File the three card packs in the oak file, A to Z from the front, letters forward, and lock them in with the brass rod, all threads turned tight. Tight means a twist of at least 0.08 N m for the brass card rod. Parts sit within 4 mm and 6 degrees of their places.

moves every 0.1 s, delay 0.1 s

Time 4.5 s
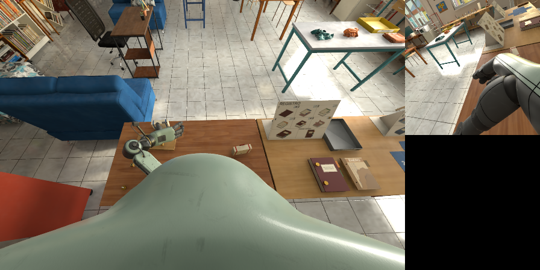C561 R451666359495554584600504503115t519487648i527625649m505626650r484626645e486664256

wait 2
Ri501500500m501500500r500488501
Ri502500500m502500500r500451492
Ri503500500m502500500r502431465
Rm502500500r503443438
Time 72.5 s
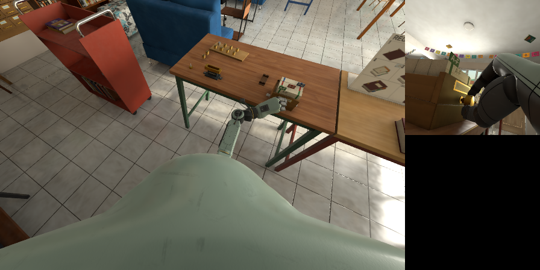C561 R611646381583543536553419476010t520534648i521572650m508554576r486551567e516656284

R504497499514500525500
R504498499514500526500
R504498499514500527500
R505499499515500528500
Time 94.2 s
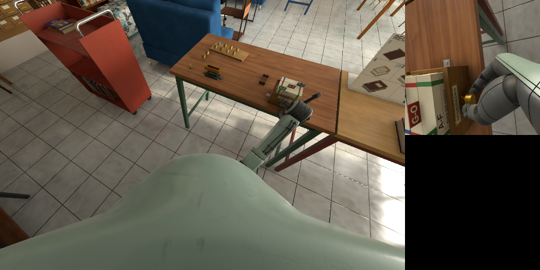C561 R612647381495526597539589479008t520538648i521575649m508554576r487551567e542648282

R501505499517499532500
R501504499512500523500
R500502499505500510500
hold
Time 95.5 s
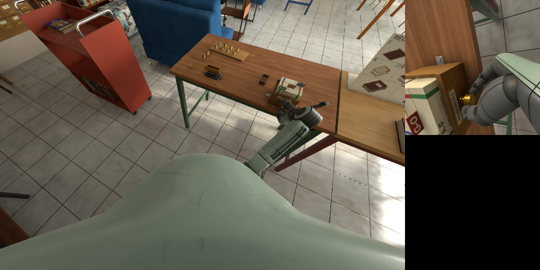C561 R612648380492524597536591481012t520534649i521577649m508554576r487551568e543648281

R498496502482501467500
R497497502483501468500t500498500m500499502r500499502
R497497503483501468500t500498501i500501501m500499506r500498505
R496497503483501467500i499502501m500498508r500497507
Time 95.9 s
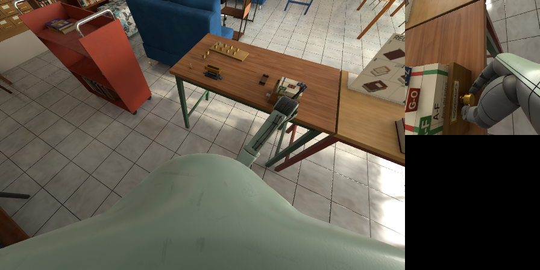C561 R611648380513550585576550459014t520533648i521579649m508553577r487551569e531652285

R496498503483500467500t500499501m500500507r500498507
R496499503483500468500t500499500i500501500m500501505r500499506
R497500503484500469500i500501500m500501504r500500504
R496501502485500470500r500500503
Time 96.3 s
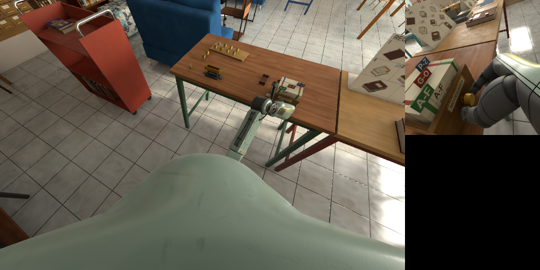C561 R611647381540558571588498453017t520531649i520581650m508553586r487548578e521655284

R496501502485500470500m500500502
R496501502486500472500m500500502
R497501503487500474500
R497502503487500475500
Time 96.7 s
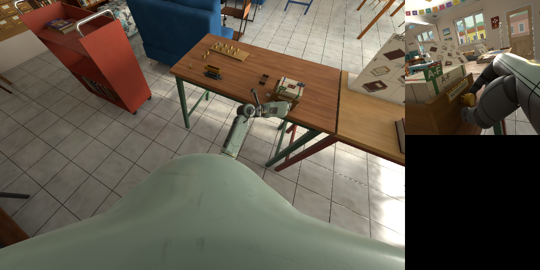C561 R611647381563551558577451459017t520531648i520582650m508552589r487548580e516657281

R498502502487500475500
R498502502488499476500
R498503502488499477500
R498503502488499477500
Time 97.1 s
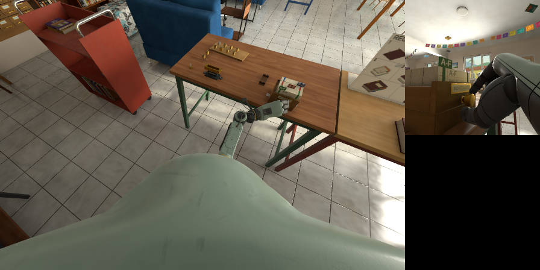C561 R611647381578537550557423469017t520531648i520582650m508553589r487548580e515658279

R498503502488499477500
R499503501488499478500
R499503501490499482500
R499502501495499490500
